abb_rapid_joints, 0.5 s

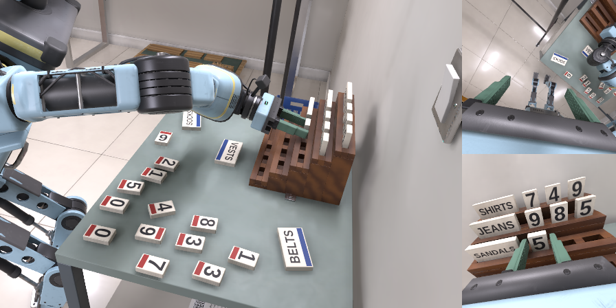R joints 136 17 -125 85 27 -81 -63, 742 -191 101, 87 -43 -21, -44 -90 1, 43. L joints 167 25 -94 73 -53 115 -125, 474 154 384, 0 0 -100, 0 -100 0, 110. Torso joints 332. Base. Camera 356 -959 594, 22 79 -58, 97 -21 8
T_ROB_R: MoveAbsJ [135.8,16.7,-124.5,85.1,26.9,-81.0,-63.4], vmax, fine, tool0;
T_ROB_R: g_MoveTo 42.8;
T_ROB_L: MoveAbsJ [167.3,24.5,-93.9,72.8,-53.1,115.1,-124.6], vmax, fine, tool0;
T_ROB_L: g_MoveTo 110.0;
Set_torso [331.6];
Set_base [0.0,0.0,0.0];

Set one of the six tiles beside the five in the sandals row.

T_ROB_R: MoveAbsJ [137.3,18.3,-122.6,90.6,28.1,-83.7,-61.9], vmax, fine, tool0;
T_ROB_L: MoveAbsJ [167.3,24.5,-93.9,72.9,-53.1,115.1,-124.6], vmax, fine, tool0;
Set_base [0.0,-0.2,0.0];
